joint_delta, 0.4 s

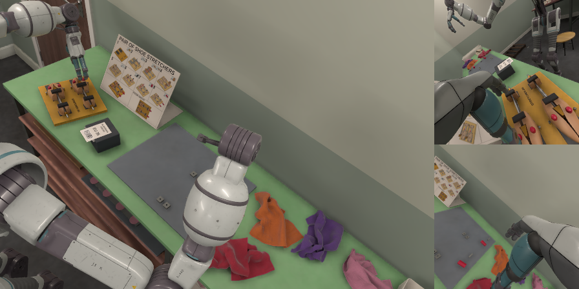R joints 29 68 47 107 76 -108 1, 477 -670 453, 0 0 -100, 100 0 0, 112, tips 22 -9 153, 34 122 155, 9 125 154. L joints 113 32 -108 45 -42 92 67, 836 300 158, 0 0 -100, 51 86 0, 111, tips 21 9 153, 34 -120 155, 9 -124 154. Torso joints 482. Base. Camera -210 -835 1303, 64 22 -74, 45 -88 13

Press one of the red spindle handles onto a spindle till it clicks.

R511525392480487597546468t500518500i500482500m500482500 L495500501500498495497469t500483500i500517499m500518500 B500500500
